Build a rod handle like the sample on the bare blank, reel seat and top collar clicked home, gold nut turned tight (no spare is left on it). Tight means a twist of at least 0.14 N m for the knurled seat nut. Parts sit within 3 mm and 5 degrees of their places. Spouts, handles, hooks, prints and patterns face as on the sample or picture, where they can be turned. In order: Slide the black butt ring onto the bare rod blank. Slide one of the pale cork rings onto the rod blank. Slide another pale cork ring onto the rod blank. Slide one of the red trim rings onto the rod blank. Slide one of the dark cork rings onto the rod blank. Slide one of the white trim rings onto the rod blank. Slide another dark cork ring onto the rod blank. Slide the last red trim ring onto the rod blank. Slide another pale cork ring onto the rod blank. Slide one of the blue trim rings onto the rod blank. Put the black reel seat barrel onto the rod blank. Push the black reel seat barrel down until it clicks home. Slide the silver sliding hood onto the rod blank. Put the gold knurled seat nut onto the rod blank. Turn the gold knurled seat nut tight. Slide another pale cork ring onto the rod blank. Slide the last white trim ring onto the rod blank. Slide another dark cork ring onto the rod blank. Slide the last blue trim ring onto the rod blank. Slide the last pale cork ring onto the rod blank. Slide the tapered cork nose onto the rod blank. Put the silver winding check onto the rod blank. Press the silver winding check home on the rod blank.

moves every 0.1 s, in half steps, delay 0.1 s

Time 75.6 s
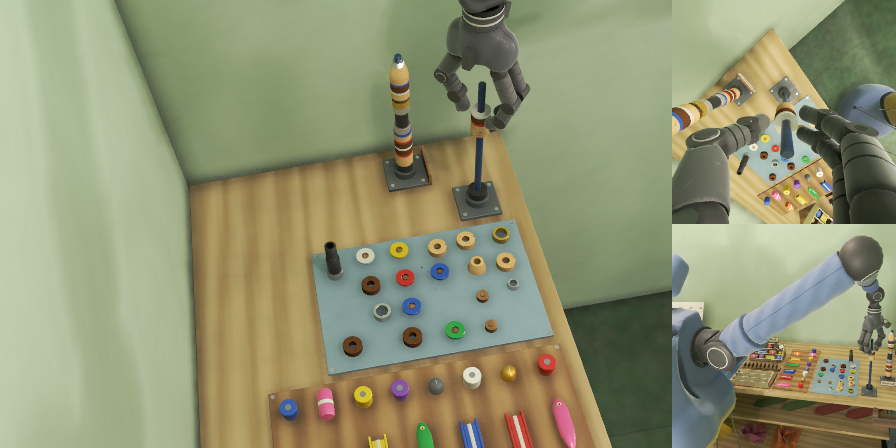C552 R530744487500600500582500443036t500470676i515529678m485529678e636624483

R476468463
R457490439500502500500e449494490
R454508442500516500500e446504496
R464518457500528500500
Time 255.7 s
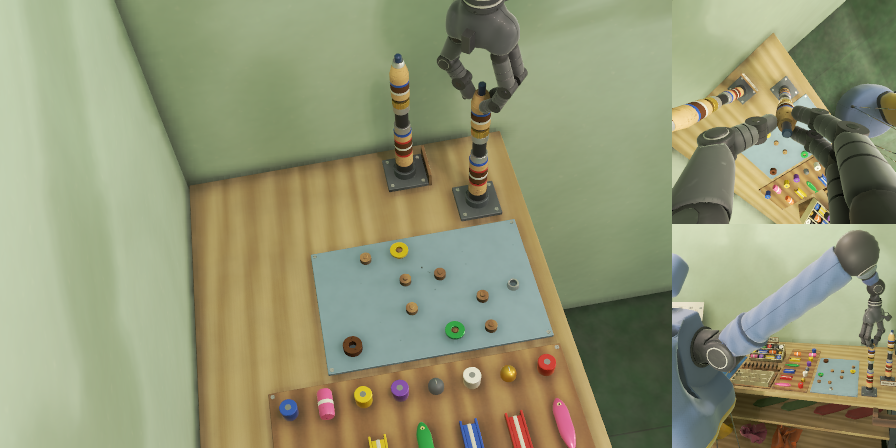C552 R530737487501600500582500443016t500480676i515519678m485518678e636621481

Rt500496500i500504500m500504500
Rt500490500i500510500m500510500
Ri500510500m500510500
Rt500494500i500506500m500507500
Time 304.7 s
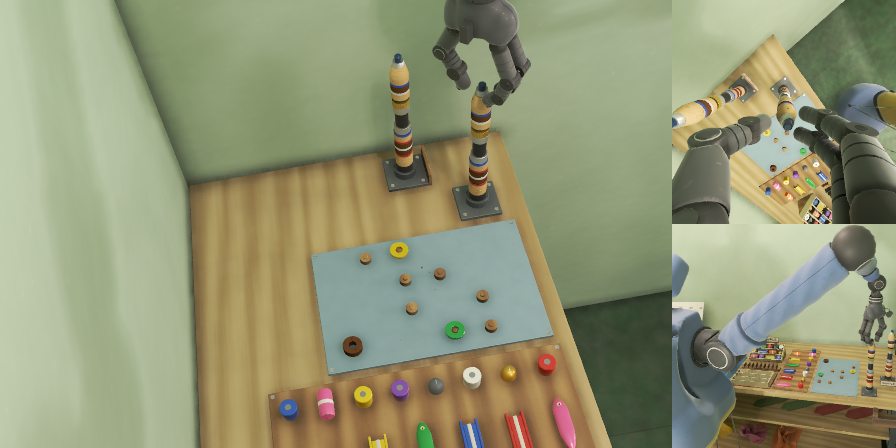C552 R530733488502600499582498443035t500471676i515528678m485530678e636618478

Rt500490504i500509503m500507503
Rt500470506i500529505m500526505
Rt500451503i500546503m500545503
Rt500452498i500547498m500547498
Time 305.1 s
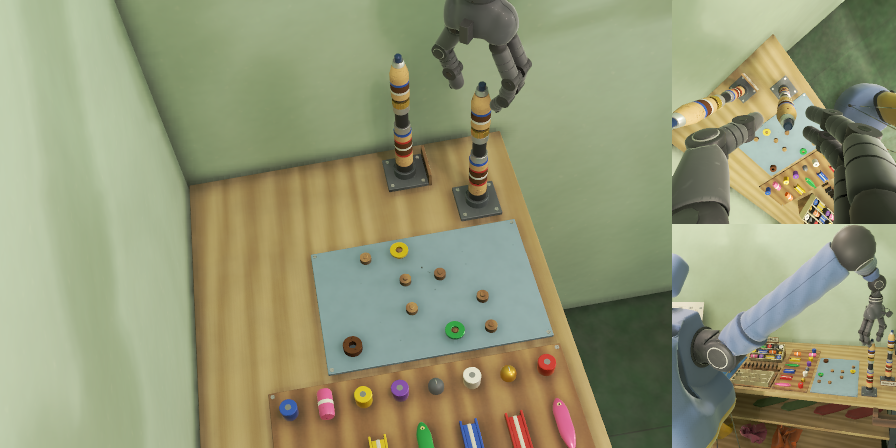C552 R529732488502600499582498443070t500453682i515545682m485545683e636618478

Rt500463494i500535496m500536495
Ri500520495m500521495
hold
Rt500498499
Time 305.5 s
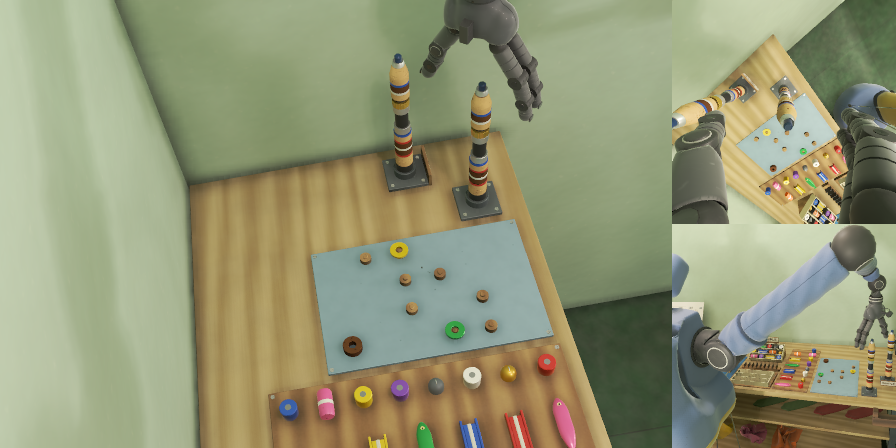C552 R529732488502600499582498443152t500407677i515589678m485589678e636618478

R502496496t500505500i500497500m500496500
R502498493t500513500i500488500m500488500
R502498493i500488500m500488500
R501498492t500510499i500489499m500489499
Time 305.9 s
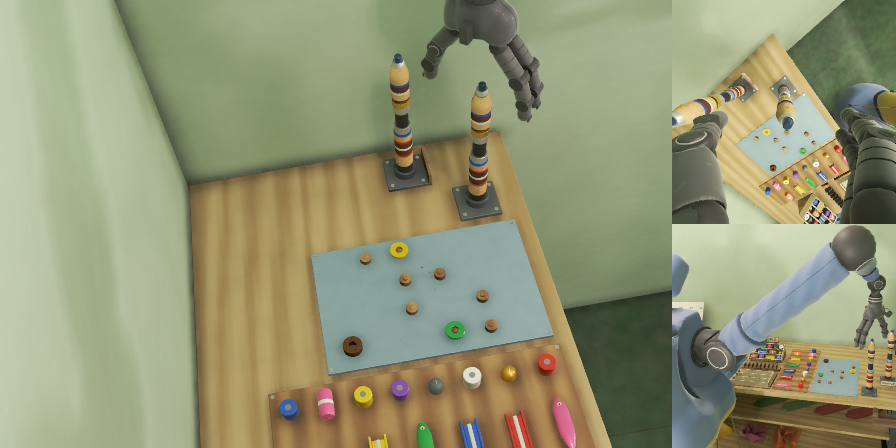C552 R529733487502600499582498443143t500416678i515581679m485582679e636618478

R503498490t500507499i500489499m500489499
R503498490t500506500i500488500m500489500
R503498490t500506500i500487500m500488500
Rt500507499i500487500m500487500
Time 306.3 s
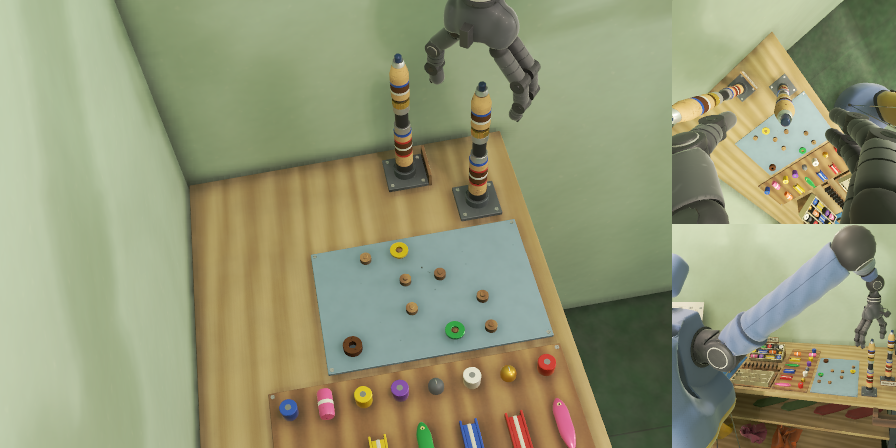C552 R529733486502600499582498443120t500425677i515567678m485568678e636618478

Rt500508499i500487500m500488500
Rt500508500i500487500m500488500
Rt500509500i500487498m500488500
Rt500509500i500488493m500488495
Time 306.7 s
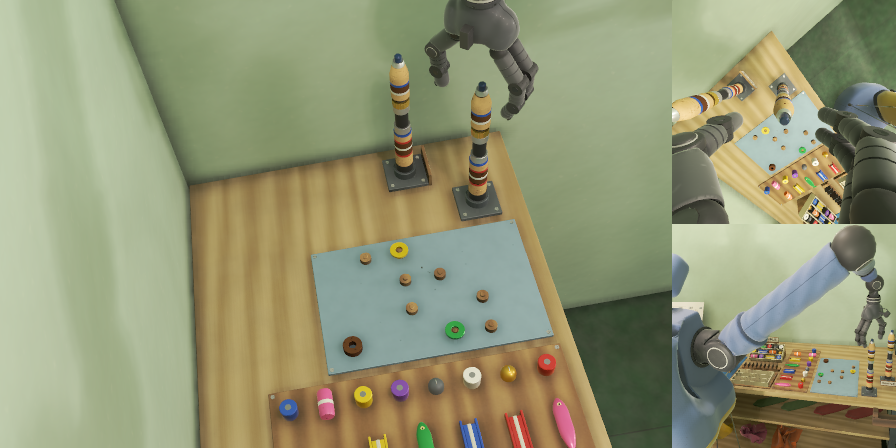C552 R529733485502600499582498443092t500436677i515550677m485552678e636618478

Rt500510500i500488487m500488490
Rt500510500i500487485m500487483
Rt500510500i500489489m500488487
Rt500512493i500489494m500489492
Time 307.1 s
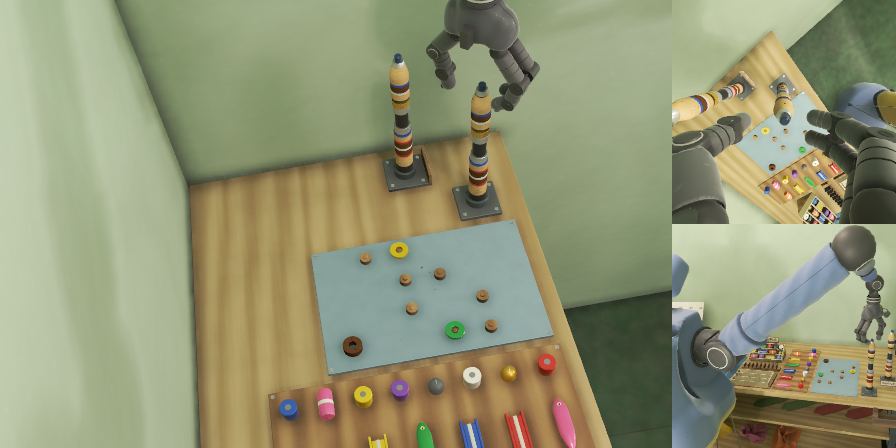C552 R529733485502600499582498443066t500447677i515535663m485536665e636618478

Rt500512488i500491498m500490497
Rt500512484i500494499m500489499
Rt500512488i500495500m500495500
Rt500510493i500495500m500495500
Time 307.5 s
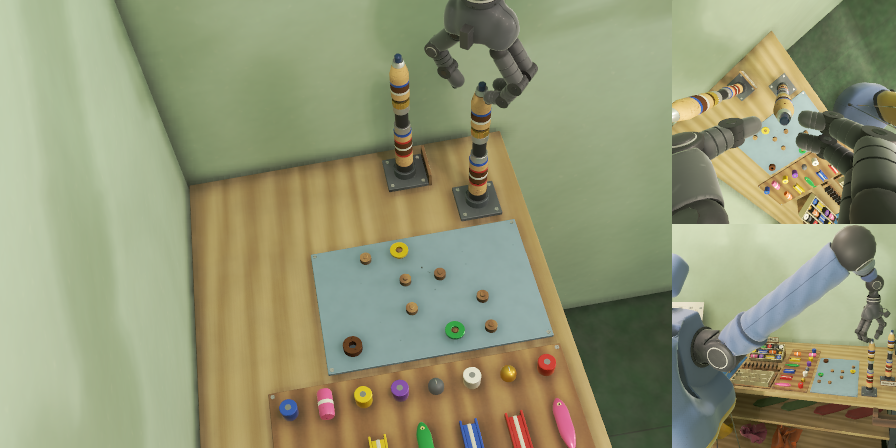C552 R529733485502600499582498443040t500462663i515525660m485524660e636618478

Rt500507498
Rt500505500
Rt500505500
Rt500503500
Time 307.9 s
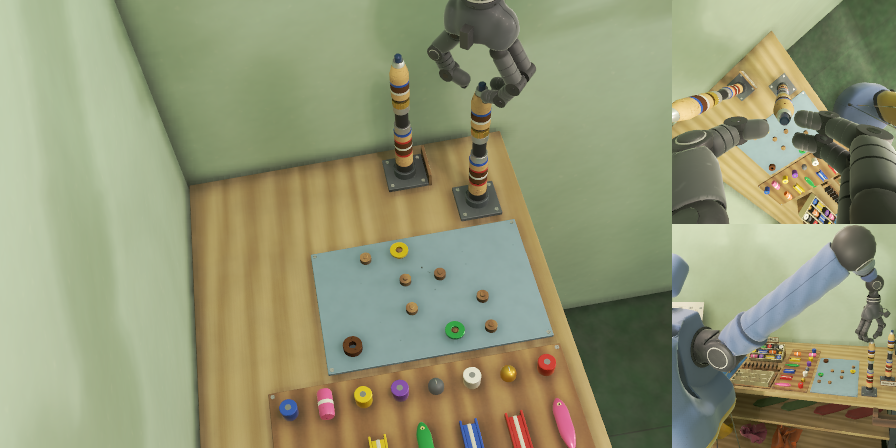C552 R529733485502600499582498443027t500472659i515521660m485521660e636618478

Rt500504498i500498499m500498499
Rt500501500i500499500m500499500
Rt500503499i500498499m500497499
Rt500503501i500501501m500501501
Rt500503500i500499500m500499500
Ri500501501m500501501
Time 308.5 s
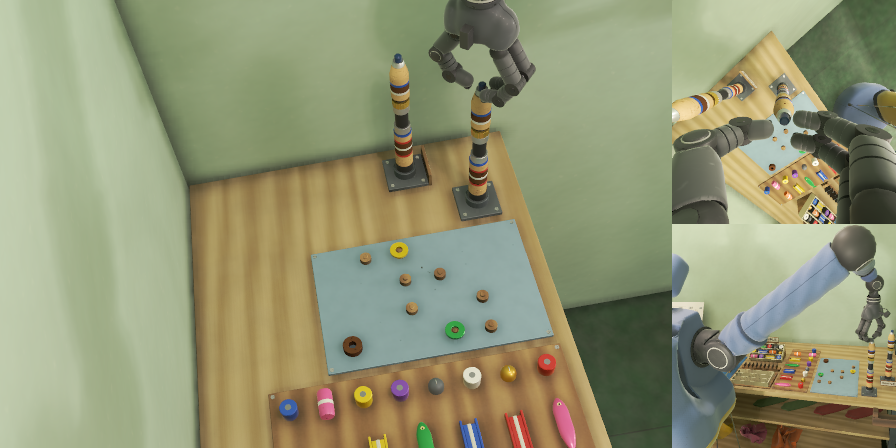C552 R529733485502600499582498443020t500477658i515520660m485520660e636618478

Rm500501500
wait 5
R503502498
R503508498
R502512499
R502510499
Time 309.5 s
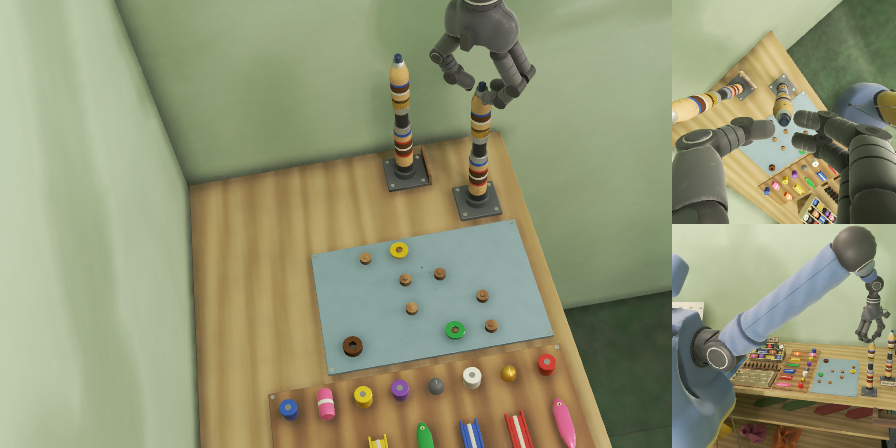C552 R529734485502600499582498443020t500478658i515520660m485520660e635619479

hold
hold
Rt500504500i500496500m500496500
Rt500505500i500495500m500495500
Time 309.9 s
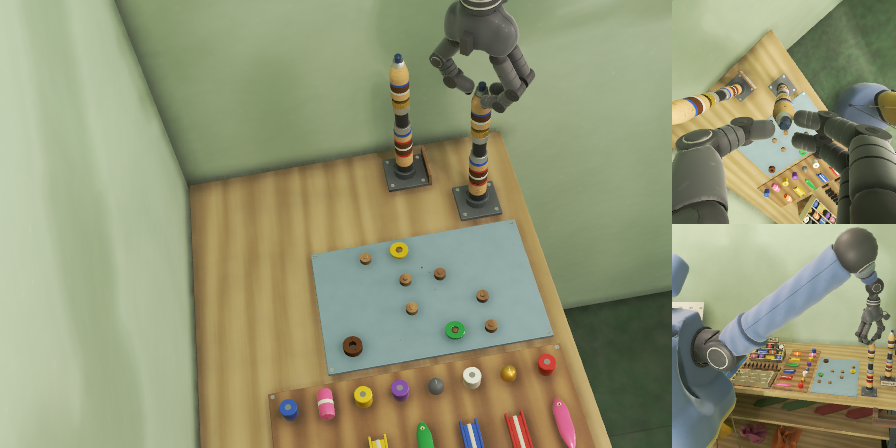C552 R529736485502600499582498443020t500478658i515520660m485520660e635619480

R502498499i500495500
Rt500500501i500495500m500495500
Rt500498500i500499499m500495500
Rm500495500
